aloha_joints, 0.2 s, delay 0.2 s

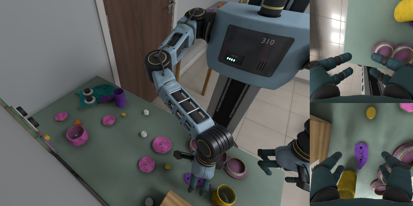R joints 76 5 -90 72 -104 84 44, 481 36 51, 0 0 -100, -92 -40 0, 89, tips 19 -52 131, 19 53 132, -19 53 132, -19 -53 131. L joints 98 70 -110 134 -97 79 -13, 348 233 101, 0 0 -100, 23 -97 0, 35, tips 18 26 110, 19 -26 110, -19 -25 110, -19 26 110. Torso joints 669. Base. Camera 729 43 618, -56 -42 -72, -60 80 -1
[1.713, 1.229, -1.925, 2.336, -1.693, 1.380, -0.229, 0.31, 0.018, 0.026, 0.110, 0.019, -0.026, 0.110, -0.019, -0.025, 0.110, -0.019, 0.026, 0.110, 1.321, 0.092, -1.572, 1.260, -1.808, 1.472, 0.770, 0.79, 0.019, -0.052, 0.131, 0.019, 0.053, 0.132, -0.019, 0.053, 0.132, -0.019, -0.053, 0.131, 0.669, 0.000, 0.000, 0.000]

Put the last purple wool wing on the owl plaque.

[1.713, 1.229, -1.925, 2.336, -1.693, 1.380, -0.229, 0.31, 0.018, 0.025, 0.110, 0.019, -0.026, 0.110, -0.019, -0.026, 0.110, -0.019, 0.025, 0.110, 1.314, 0.092, -1.577, 1.259, -1.813, 1.465, 0.771, 0.44, 0.019, -0.028, 0.114, 0.019, 0.033, 0.116, -0.019, 0.033, 0.116, -0.019, -0.029, 0.113, 0.669, 0.000, 0.000, 0.000]
